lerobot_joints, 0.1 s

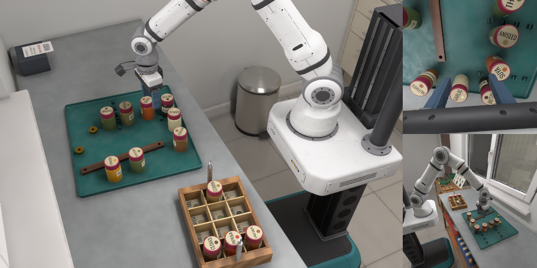R joints 29 32 104 1 45 -41, 525 -254 146, 0 1 -100, 20 -98 -1, 64. Torso joints 537. Base. Camera 714 812 1071, -23 -66 -71, -95 32 0
{"j1.pos": 28.8, "j2.pos": 32.0, "j3.pos": 103.5, "j4.pos": 0.6, "j5.pos": 44.7, "j6.pos": -41.0, "grip.pos": 58, "t1.pos": 537.5, "forward.pos": 0.0, "left.pos": 0.0, "turn_left.pos": 0.0}

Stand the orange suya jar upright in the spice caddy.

{"j1.pos": 32.8, "j2.pos": 35.7, "j3.pos": 98.5, "j4.pos": -0.2, "j5.pos": 45.9, "j6.pos": -49.1, "grip.pos": 58, "t1.pos": 537.5, "forward.pos": 0.1, "left.pos": 0.0, "turn_left.pos": 0.0}
